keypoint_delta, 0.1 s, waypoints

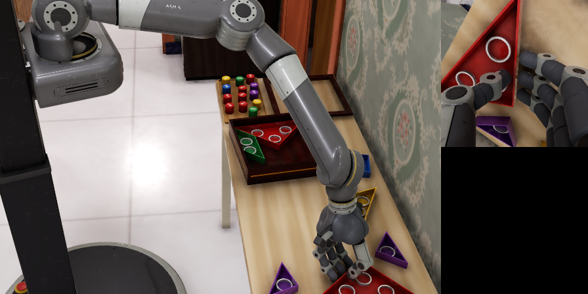R 295 1098 985, 14 98 -15, -69 21 70, 9, tips 0 -17 176, 30 15 178, 0 15 178, -30 15 178. Base. Camera 1814, 0 60 80, 100 0 0

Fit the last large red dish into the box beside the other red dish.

R500507500497501503503500497t500500499i500500500m500500500r500500500
